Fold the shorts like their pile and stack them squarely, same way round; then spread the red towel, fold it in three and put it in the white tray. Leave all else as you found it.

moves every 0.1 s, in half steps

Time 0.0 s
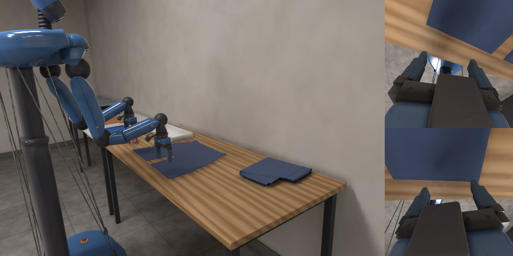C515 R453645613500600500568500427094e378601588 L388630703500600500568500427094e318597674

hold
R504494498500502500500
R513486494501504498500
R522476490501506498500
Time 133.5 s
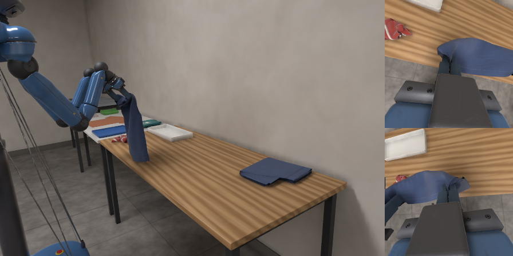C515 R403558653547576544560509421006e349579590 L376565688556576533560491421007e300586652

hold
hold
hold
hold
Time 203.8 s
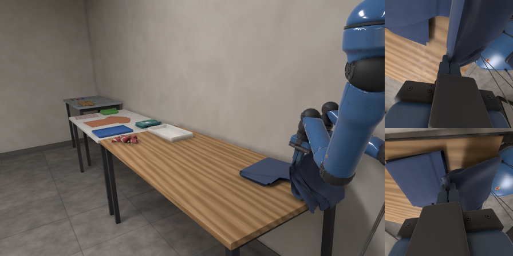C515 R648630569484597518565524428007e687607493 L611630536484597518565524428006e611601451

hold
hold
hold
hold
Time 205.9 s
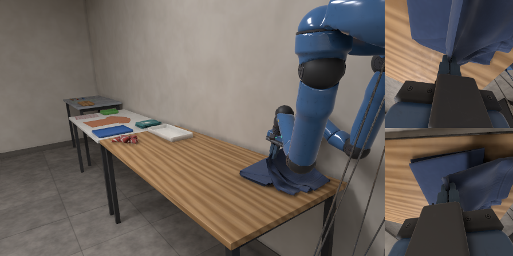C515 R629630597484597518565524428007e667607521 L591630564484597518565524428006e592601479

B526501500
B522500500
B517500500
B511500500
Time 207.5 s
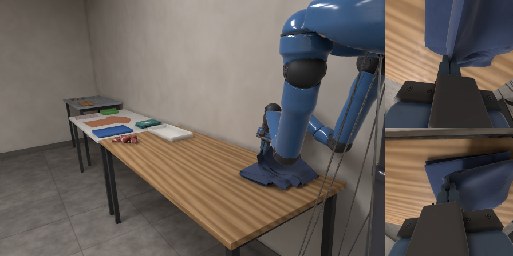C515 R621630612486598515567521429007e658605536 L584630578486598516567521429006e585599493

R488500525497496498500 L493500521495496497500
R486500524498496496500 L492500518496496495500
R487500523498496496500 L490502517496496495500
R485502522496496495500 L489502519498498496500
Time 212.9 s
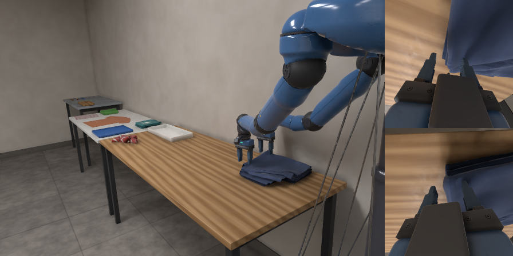C515 R603649632501600498567498426056e641587563 L565649598502600499567498426055e573575521

R499488497502500501500 L499488497501500503500
R499478495502500504500 L500476496502500504500
R503466488504500505500 L503466488504500505500
R504454484506500506500 L504458481506500506500
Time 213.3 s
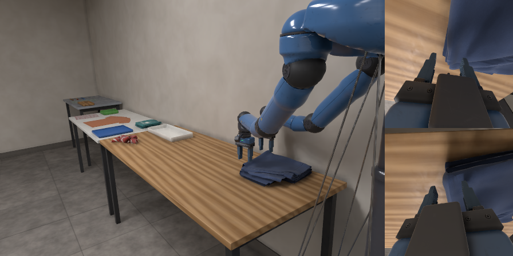C515 R603646632500600500567500426056e642589561 L565646598500600500567500426055e574580518

R506454478508500507500 L506456478508500507500
R508458474509500508500 L508458474508500507500
R511462469509500508500 L511460469508500507500
R513464466508500507500 L513464466509500508500
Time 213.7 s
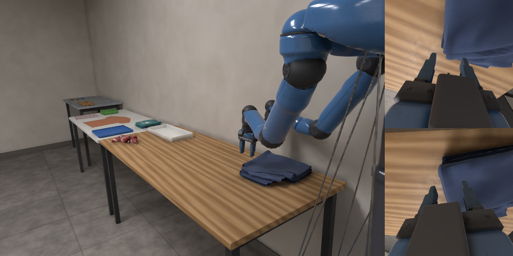C515 R605635626493599507567510426056e646596553 L567635592494600507567509426055e576588509

R517466462508500507500 L517466462509500508500
R520468456509500508500 L520468456507500508500
R522470453508500509500 L523470451507500508500
R526474450507500508500 L527474449508500509500
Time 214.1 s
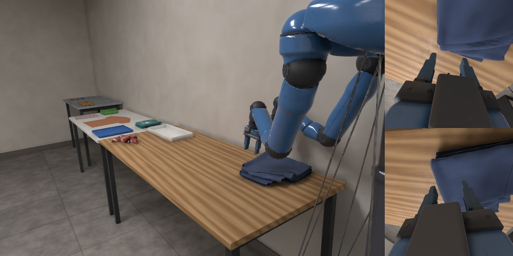C515 R609627616487598514566520427056e652602543 L572627582488598514566519427055e580596499

R527480449508500507500 L527480449508500507500
R526486450508500507500 L526486450506500506500
R521490459504500505500 L520492461506500506500
R514494471503500502500 L516496472
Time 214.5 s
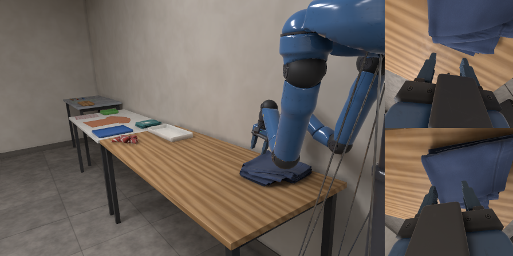C515 R615624605482596520564527428056e658606532 L577624572483596520564527428055e583602488

R508498486 L508498486501500503500
hold
hold
hold
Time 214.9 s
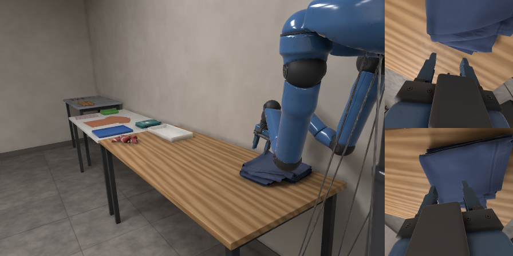C515 R616624604482596521564527429056e659607530 L578624570481596520564528428055e583602486

R500500500500496500524 L500500500501496498524
R498500499501492498500 L501500498502490497500
R500500500502488497500 L501500498502486497500
R500500500502482497500 L500500500502484497500
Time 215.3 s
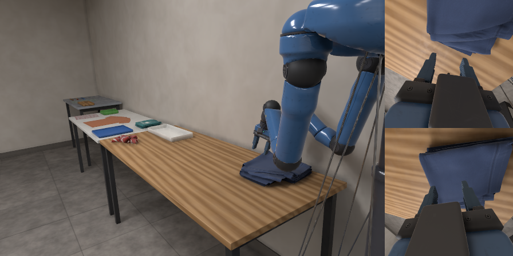C515 R616624604482596520568527432056e659607531 L578624570482596520568527432056e583602487

R499500502502478497500 L499500502502480497500
R496500502503476495500 L498500503503474495500
R496502502506472494500 L497502505504470493500
R495502504506468494500 L495502504504468493500
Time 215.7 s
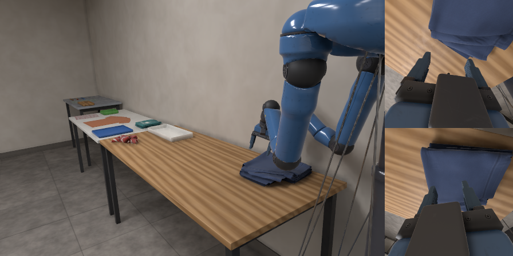C515 R615624604482596519580526445057e658607531 L578624571482596519580526446079e583602488

R495504504504466493500 L494502506506466494500
R494504506504464493500 L495502509507466492500
R493504508504464493500 L494504510505466491500
R492504509505466491500 L494506510504466493500
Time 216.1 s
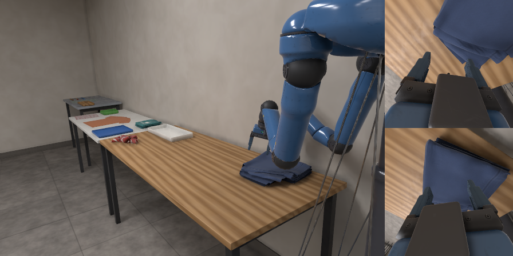C515 R614625606482597518594522473080e657606533 L577625573483597518594522473079e583601489

R490506510505466491500 L493506512504466493500
R489506512506466494500 L491506511504464493500
R489506512506466494500 L490506513506464494500
R489508512504466493500 L491508516507466492500
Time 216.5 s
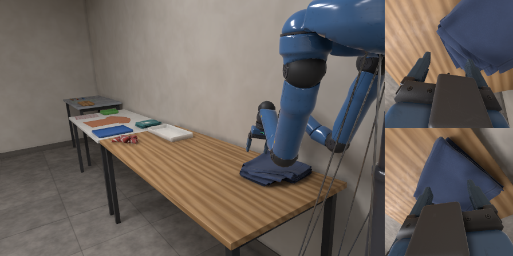C515 R612626608483597517598518496080e656605536 L575626575483597517598518497079e582600492

R489508512504464493500 L491508516505466491500
R488508514505464491500 L491510516504466493500
R487510515507466492500 L492510518506466494500
R487512515506466494500 L489510519507466492500
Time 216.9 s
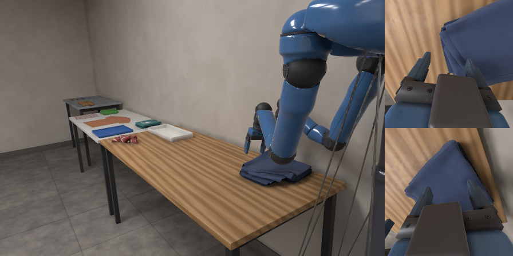C515 R609628611484597516596511524080e654604538 L573629579484597516596512524079e581598494

R487510515504466493500 L489510519505466491500
R485510514504466493500 L491510520504464493500
R484512516506464494500 L491512520504464493500
R486512517506466494500 L491514520505466491500
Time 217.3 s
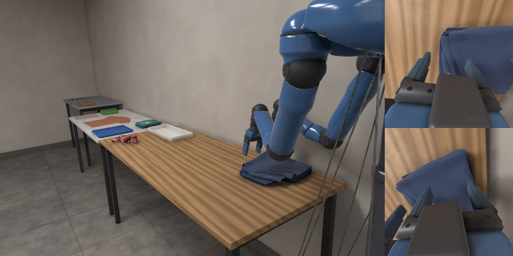C515 R606631614485598515587505549080e652602541 L571631583485598515587505550079e580596498

R487514515502470492500 L492514523504472493500
R486516517502476492500 L492514523501476494500
R484522521499488495500 L494522527499486495500
R484528521494496494500 L498528536497496494500
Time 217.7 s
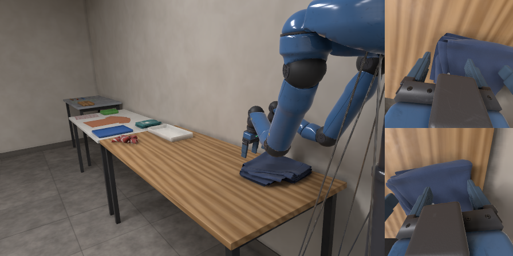C515 R602636619488598514575500567080e649600545 L568636589488598514574500567079e578593503

R484528523494500494500 L500530539494500494500
R484530523496500495500 L501528538494502494500
R486528520496500495500 L503526532496502495500
R489522515 L501522526498500496500
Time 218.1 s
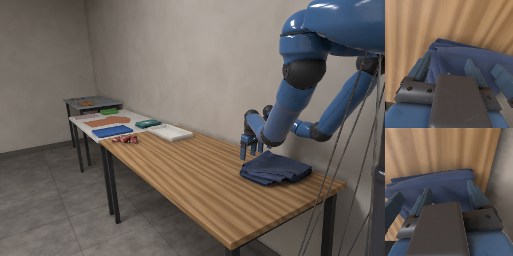C515 R598643624492599509574500567080e644596551 L569642598492599509575500567079e577585512

R491514511498500499500 L501516522
R493512508498500499500 L501512514498500499500
R495512504 L501512505
R500514500 L501514503
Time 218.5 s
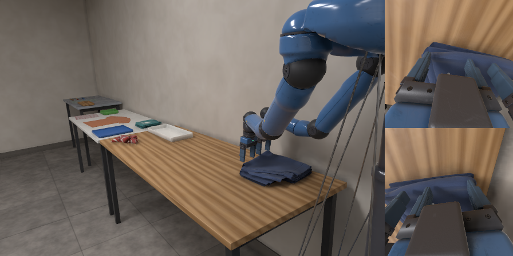C515 R597646626493599508574500567080e643594554 L569646601493599508574500567079e577580517

R501518498 L500518500
R501522498 L500522500
R501524498 L501524498
R500524500 L500522500
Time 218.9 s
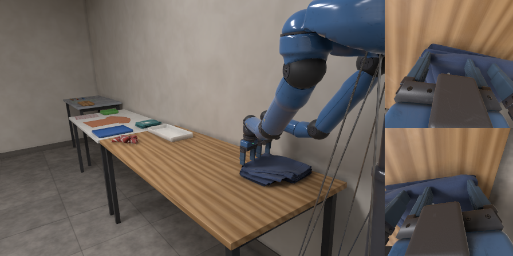C515 R597650626493599508574500567080e643594553 L569650601493599508574500567079e577580518

R500522500 L500520500
R500516500 L500516500
R500510500 L500508500
hold
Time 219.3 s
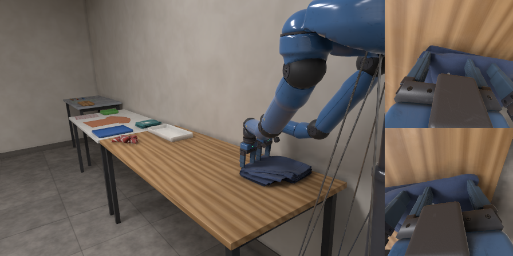C515 R597654626493599508574500567080e643594553 L569654601493599508574500567079e577579519

hold
hold
L500504500
R501504498 L500506500
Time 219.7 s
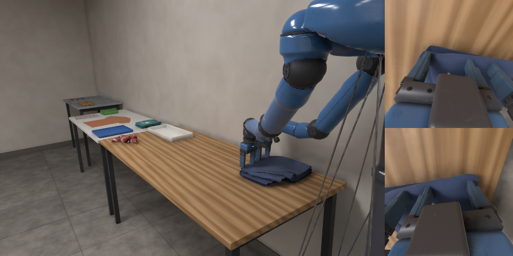C515 R597654626493599508574500567080e643594553 L569654601493599508574500567079e577579519

R501506498 L501506498
R502508501 L501508498
R502508501
R503508499 L500508500
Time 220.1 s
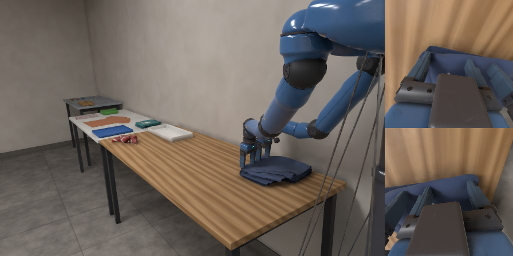C515 R597655626493599508574500567080e643594553 L569655601493599508574499567079e577579519

hold
L501506498
hold
hold
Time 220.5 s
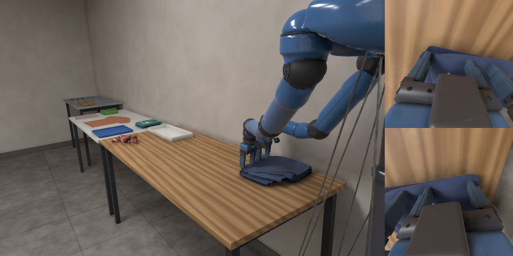C515 R597655626493599508574500567080e643594553 L569655601493599509574499567079e577579519

R503500499 L501498498
R504490498 L502490497499500502500
R504480498500500500500 L503478495
R505468496502500501500 L504466493502500501500
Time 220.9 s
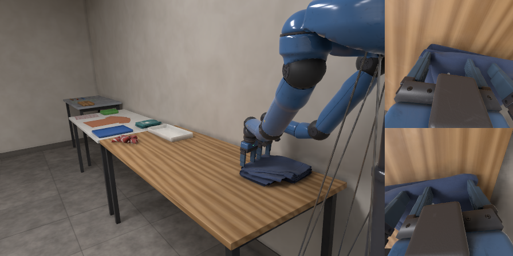C515 R597651626493599509574500567080e643595553 L569651601493599508574500567079e577581517

R507458492502500504500 L505458491503500502500
R509456489502500504500 L507456488502500504500
R511464485503500502500 L511464485504500505500
R512472486505500503500 L511472485504500505500
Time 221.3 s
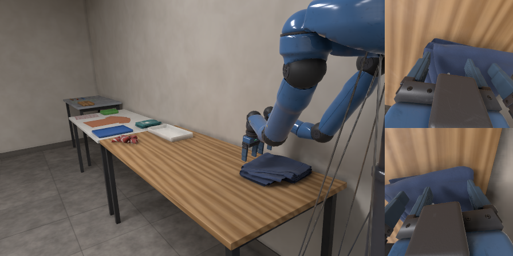C515 R599643623490599511574500567080e646597550 L571643598490599512574500567079e579586512

R514476483504500505500 L513478482504500505500
R518478480504500505500 L515478478504500505500
R520480477504500505500 L517478475504500505500
R521480475506500506500 L520480473506500506500
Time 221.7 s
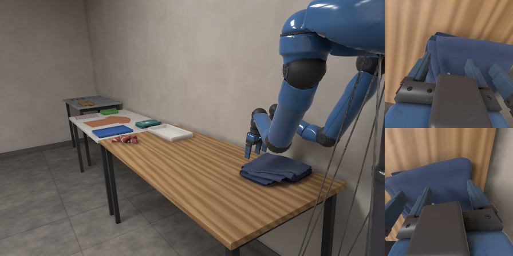C515 R603638619486598515574500567080e650601544 L575638593486598515574500567079e581591506

R523480472506500506500 L522482469506500506500
R525482468504500505500 L524482466504500505500
R527484465504500505500 L527484465505500503500
R531486462505500503500 L528486463504500505500
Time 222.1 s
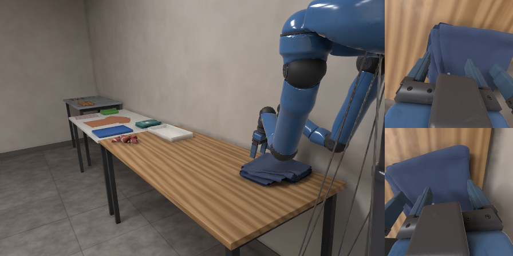C515 R609634611483597519574500567080e655605536 L580634585483597520574499567079e584597497

R532488461505500503500 L532488461504500505500
R534488457506500506500 L534488457506500506500
R538490455506500506500 L535490451506500506500
R539490453504500505500 L536490449504500505500
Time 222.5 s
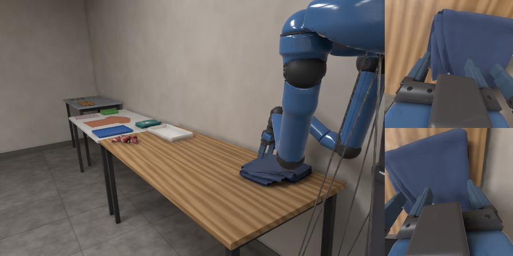C515 R617632602479595524574500567080e662609525 L588632575479595524574500567079e587602488

R540492451504500505500 L538492450504500505500
R539496453504500505500 L537496452504500505500
R534498457505500503500 L534498457505500503500
R528498463503500502500 L528498463503500502500
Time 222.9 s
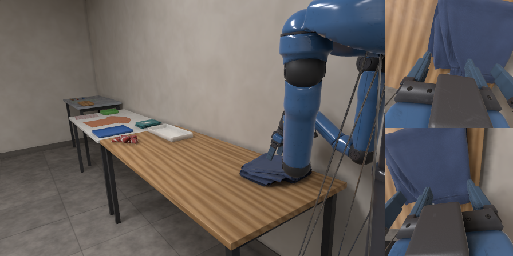C515 R626630591476593527574500567080e669610511 L596630565476593528574499567079e589605479

R520498473 L520498473501500503500
R515500481502500501500 L514500480
R508502491 L508500491
L501500498500500500500
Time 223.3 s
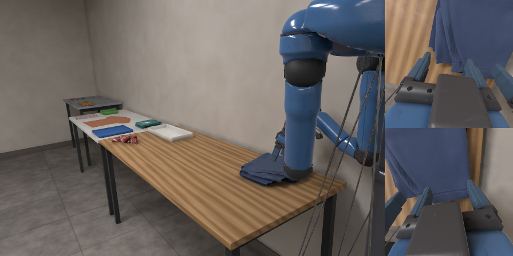C515 R628630588475593528574500567080e672610505 L599630561475593528574500567079e589606475

L500500500
R500500500
L498500499
R494498490500502500500 L488500489500502500500
R487498479498504499500 L474500476
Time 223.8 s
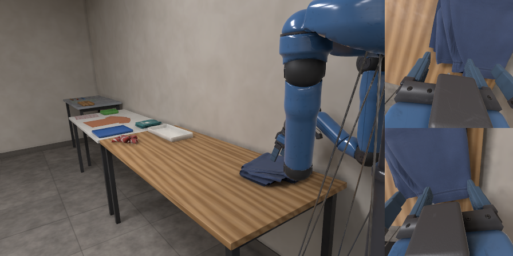C515 R628630587475593528575500567080e672610505 L597630560475593528575500566079e588607474

R479498467498504499500 L458498460498504499500
R472498456498504499500 L447498449498506499500
R468498452498506499500 L439498442498506499500
R467498449498506499500 L435498440498506499500
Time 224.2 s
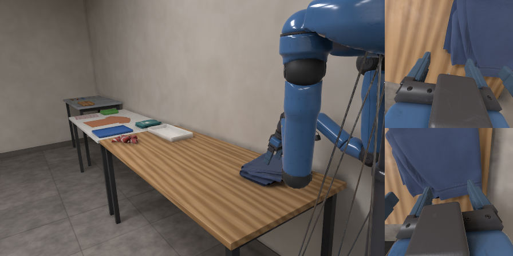C515 R623630580477593528577500564080e675610502 L588630552477593528577500564079e583609463

R469498450498506499500 L435498440498506499500
R469498450498506499500 L437498441498506499500
R469498450498506499500 L438498439498506499500
R468498452497506498500 L438500439498506499500
